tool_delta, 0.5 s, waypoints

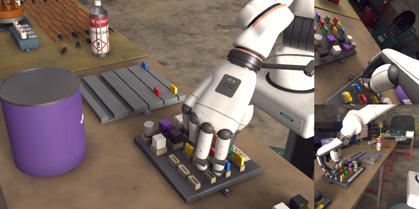R 123 488 586, -9 99 6, -56 0 -83, 0, tips 24 59 175, 34 74 177, 8 75 177, -15 61 79, -31 59 72. Base. Camera 532, 1 52 85, 100 -2 0

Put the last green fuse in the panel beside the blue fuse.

R500500504498504488500t500524490i497489495m499488494r500499500l501499501 B500500500
